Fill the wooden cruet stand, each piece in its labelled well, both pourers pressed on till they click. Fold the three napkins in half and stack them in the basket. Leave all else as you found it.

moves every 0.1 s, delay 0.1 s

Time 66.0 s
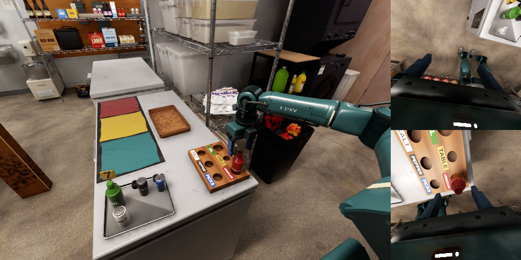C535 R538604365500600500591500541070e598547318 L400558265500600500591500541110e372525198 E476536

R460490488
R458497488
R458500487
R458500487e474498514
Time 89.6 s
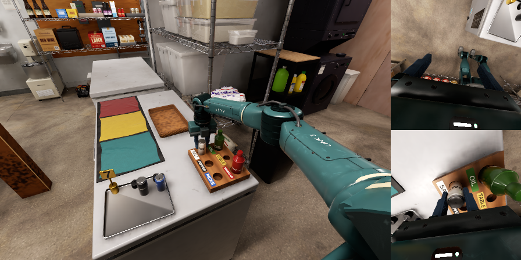C535 R507625391500600500597500525035e551555332 L400558265500600500591500541110e372525198 E476536

R500507500
R500506500
R500504500
R500503500
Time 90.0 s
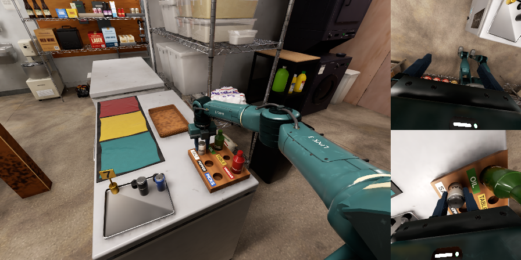C535 R507627391500600500597500525035e551556332 L400558265500600500591500541110e372525198 E476536

R500502500
hold
hold
R500500500
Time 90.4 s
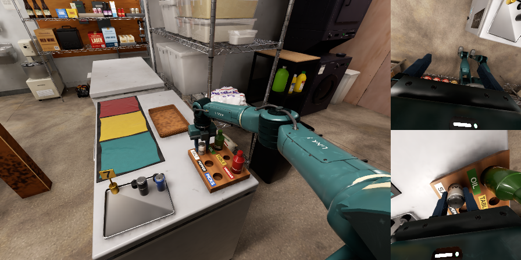C535 R507628391500600500597500525035e550557332 L400558265500600500591500541110e372525198 E476536

hold
R500500500500500500520
R500500500
hold
hold
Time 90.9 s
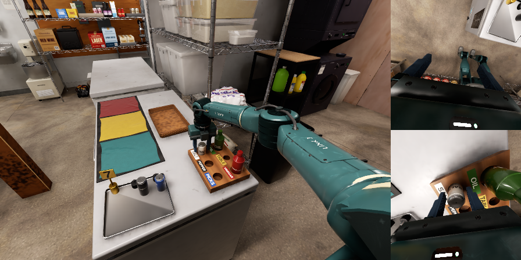C535 R507628391500600500597500525055e550557332 L400558265500600500591500541110e372525198 E476536

hold
hold
R500490500
R500480500
R500468500
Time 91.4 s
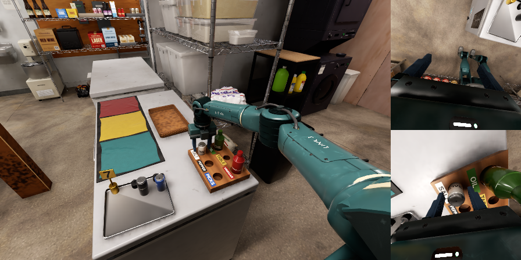C535 R507624391500600500597500525055e552555332 L400558265500600500591500541110e372525198 E476536

R498462498
R491462493
R483469486499498500500
R475482479499495500500
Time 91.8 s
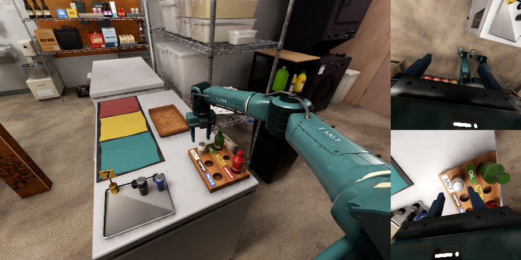C535 R503610388500600500597500526055e554548333 L400558265500600500591500541110e372525198 E476536

R470493474499494500500
R467499472500494500500
R467500472500494501500
R467500472500494501500
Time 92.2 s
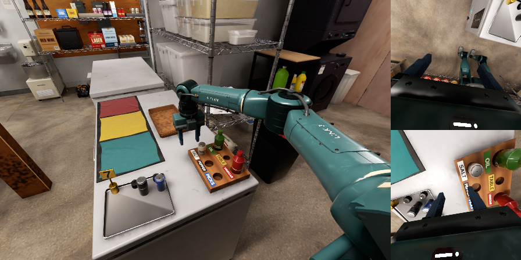C535 R490608377500600500594500534055e552547333 L400558265500600500591500541110e372525198 E476536

R468500472499494500500
R467500472499494500500
R467500472500494500500
R467500472500494500500
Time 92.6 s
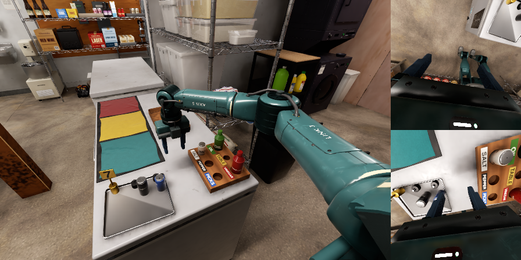C535 R477608365500600500591500542055e545547333 L400558265500600500591500541110e372525198 E476536

R468500472500494500500
R468500472500494500500e479497496
R467501472500494500500
R468502473500493500500
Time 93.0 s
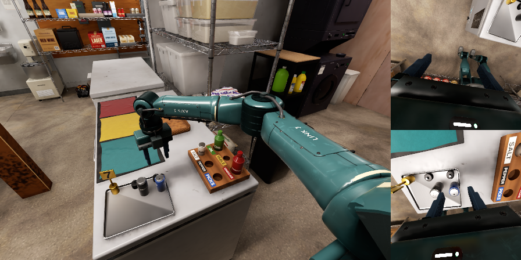C535 R463609353500600500586500550055e535548331 L400559265500600500591500541110e372525198 E476536

R470506473500493500500
R477513480
R486520488500498501500
R494521495
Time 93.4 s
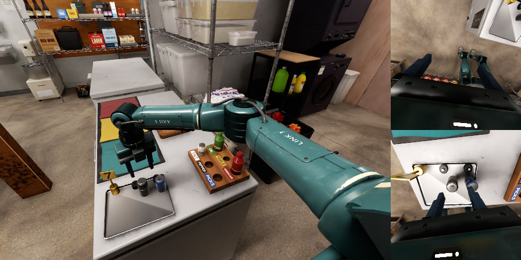C535 R454614344500600500583500556055e527551329 L400559265500600500591500541110e372525198 E476536

R498516498
R499509499
R500503500
hold
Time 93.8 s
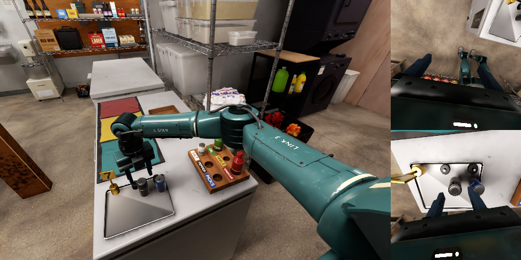C535 R453619344500600500583500556055e526553328 L400559265500600500591500541110e372525198 E476536

hold
R500509500
R499518500
R499523500500500499500
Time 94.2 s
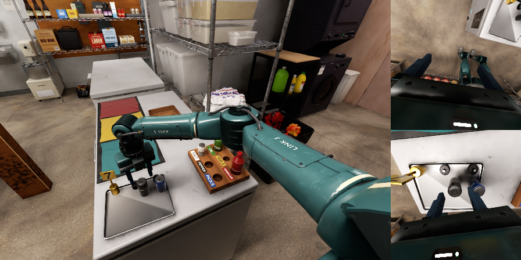C535 R453622344500600500583500556055e526555328 L400559265500600500591500541110e372525198 E476536

R500522501
R500519500
R500515499
R500508500
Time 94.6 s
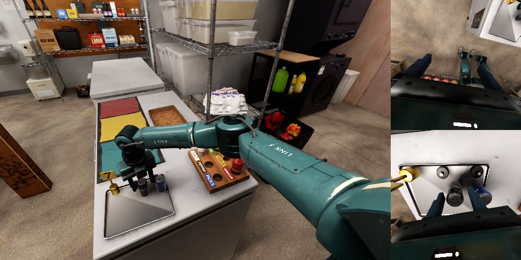C535 R453630344500600500583500556055e524559326 L400559265500600500591500541110e372525198 E476536

R500503500
hold
hold
R500500500500500500493
hold
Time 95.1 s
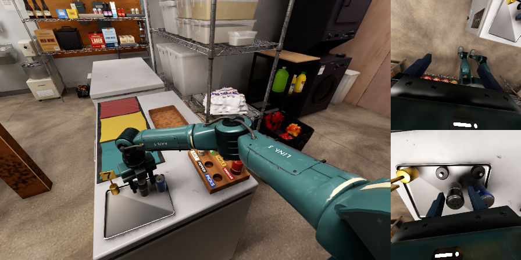C535 R453631343500600500583500556055e524559326 L400559265500600500591500541110e372525198 E476536

hold
R500500500500500500493
hold
R500500500500500500493
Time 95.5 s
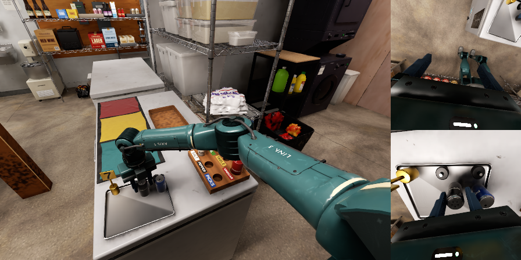C535 R453631344500600500583500556041e524559326 L400559265500600500591500541110e372525198 E476536

hold
R500500500500500500493
hold
R500500500500500500493
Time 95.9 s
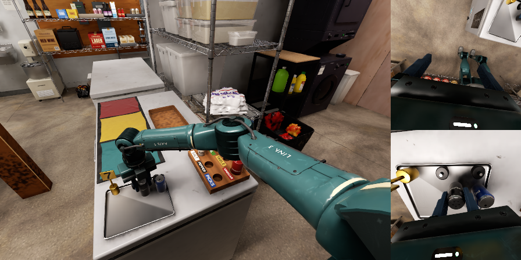C535 R453631344500600500583500556035e524559326 L400559265500600500591500541110e372525198 E476536

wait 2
R500490500
R500479500
R500468501
R500462500
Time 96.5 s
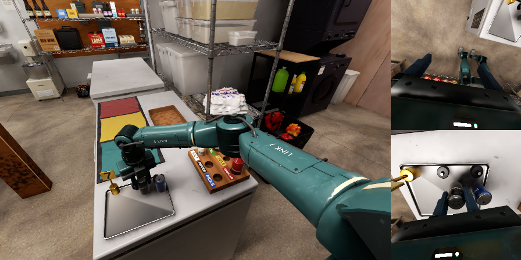C535 R453626344500600500583500556035e525556327 L400559265500600500591500541110e372525198 E476536

R502459501
R507460503
R518471509499501500500
R529483515499502500500
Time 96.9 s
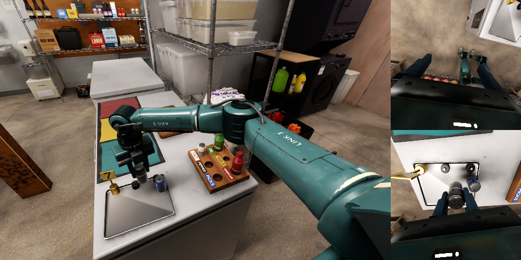C535 R455609345500600500583500556035e530548330 L400559265500600500591500541110e372525198 E476536

R536494518500503500500
R538498518500503500500
R538500518500503500500
R538500518500503500500
